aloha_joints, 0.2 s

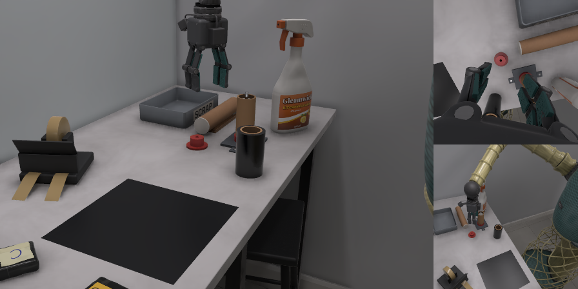R joints 112 18 54 96 -69 -61 -111, 749 19 167, 0 0 -100, -6 -100 0, 65. Torso joints 706. Base. Camera -91 627 440, 73 -56 -39, -60 -80 2
[1.953, 0.318, 0.938, 1.681, -1.213, -1.057, -1.932, 0.58, 0.706, 0.000, 0.000, 0.000]

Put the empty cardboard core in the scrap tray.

[1.996, 0.401, 0.915, 1.769, -1.225, -1.056, -1.938, 0.64, 0.705, 0.000, 0.000, 0.000]
